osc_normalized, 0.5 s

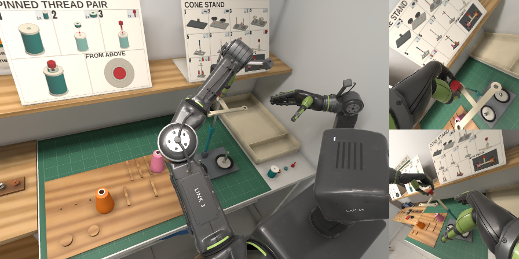R 358 -284 1183, 16 89 -42, 98 -18 0, 96, tips 15 -12 123, 21 106 124, 4 106 125, -13 107 122, -28 104 102. L 519 -116 1203, 1 0 -100, -85 53 -1, 15, tips 14 -25 124, 16 -67 125, 6 -44 69, -10 -42 62, -22 -41 56. Base. Camera 43 415 1681, 53 -48 -70, -56 -81 14

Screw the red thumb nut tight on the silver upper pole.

[0.000, 0.000, 0.000, 0.000, 0.000, 0.000, -1.00, 0.000, 0.000, 0.000, 0.000, 0.000, 0.000, 0.000, 0.000, 0.000, 0.000, 0.000, 0.000, 0.000, 0.000, 0.000, 0.000, 0.000, 0.000, 0.000, 0.000, 0.000, 1.00, -0.030, -0.069, -0.020, 0.020, 0.065, -0.018, 0.000, 0.000, 0.000, 0.000, 0.000, 0.000, 0.000, 0.000, 0.000, 0.000, 0.000, 0.000]
